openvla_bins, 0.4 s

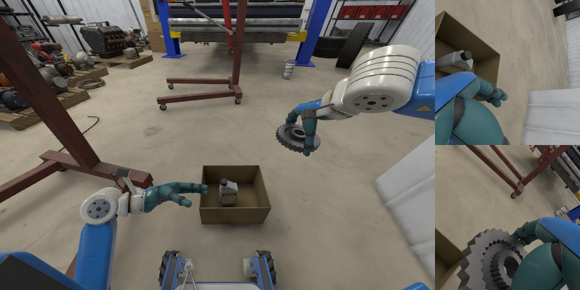R 237 -24 428, 5 73 68, 0 -69 73, 96, tips 16 -15 121, 22 113 119, 4 112 122. L -58 138 401, 97 6 -25, -25 1 -97, 96, tips 15 12 123, 21 -106 124, 4 -106 125. Base. Head 0 42. Camera 871, 0 -74 -67

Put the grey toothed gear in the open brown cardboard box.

116 149 178 128 128 128 255 128 128 128 128 128 128 128 128 128 128 128 128 128 128 128 255 128 128 128 128 128 128 128 128 128 128 128 128 128 128
